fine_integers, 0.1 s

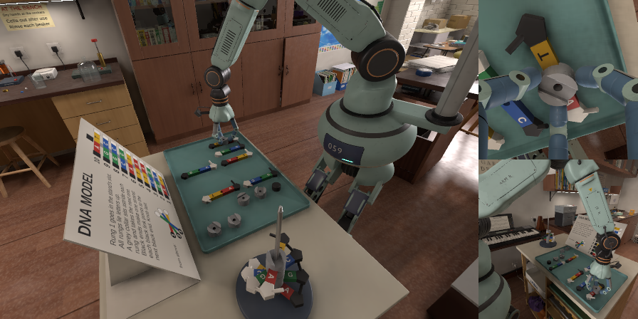R 288 -371 33, 0 0 -100, -95 -31 0, 35, tips 0 -26 146, 23 13 146, -21 12 147. Base. Camera 754 290 520, -51 -62 -60, -75 66 -5
28758,-37117,3331,25450,-18384,47,3511,0,-2608,14638,2337,1280,14642,-2067,1206,14690,0,0,0

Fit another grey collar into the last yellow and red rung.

28764,-37118,3314,25449,-18382,45,3789,0,-2724,14629,2279,1295,14637,-2393,1420,14687,6,-2,0
